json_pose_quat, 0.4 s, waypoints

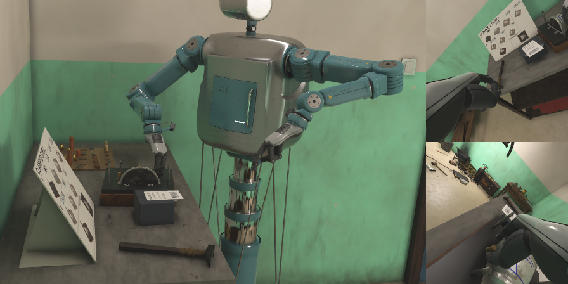R 400 -95 924, 5 1 -100, 53 85 3, 12, tips 15 28 124, 15 66 125, 7 44 73. L 379 359 1052, 0 0 -100, -95 30 0, 0, tips 33 -78 95, 29 -110 121, 5 -40 64. Base. Camera 1724 1170 1535, -76 -59 -26, -63 78 6
{"right": {"position": [0.400, -0.095, 0.924], "rotation": [0.021, 0.278, 0.960, 0.010], "gripper": 0.012, "thumb": [0.015, 0.028, 0.124], "index": [0.015, 0.066, 0.125], "middle": [0.007, 0.044, 0.073]}, "left": {"position": [0.379, 0.359, 1.052], "rotation": [0.000, -0.591, 0.807, -0.001], "gripper": 0.000, "thumb": [0.033, -0.078, 0.095], "index": [0.029, -0.110, 0.121], "middle": [0.005, -0.040, 0.064]}, "base": [0.000, 0.000, 0.000]}

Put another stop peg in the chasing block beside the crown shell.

{"right": {"position": [0.394, -0.135, 0.973], "rotation": [0.031, 0.335, 0.942, -0.003], "gripper": 0.014, "thumb": [0.015, 0.026, 0.124], "index": [0.015, 0.067, 0.125], "middle": [0.007, 0.044, 0.075]}}
